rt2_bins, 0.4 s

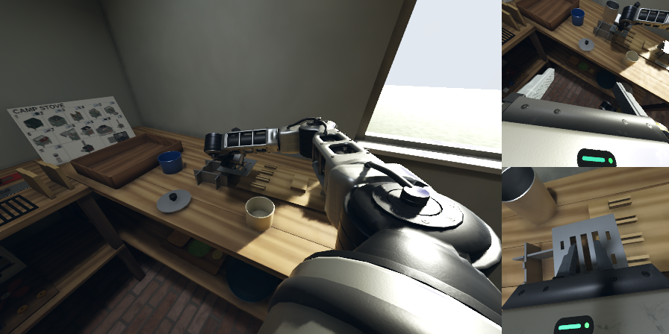R 516 -506 851, 21 -68 -71, -95 -30 0, 32. L 342 98 1108, 49 -62 -61, -80 -59 -5, 110. Base. Head -51 33. Camera 96 -70 1216, 53 -66 -54, -78 -62 0

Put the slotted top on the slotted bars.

0 188 159 130 128 128 132 255 128 128 128 128 128 128 0 128 128 128 128 128
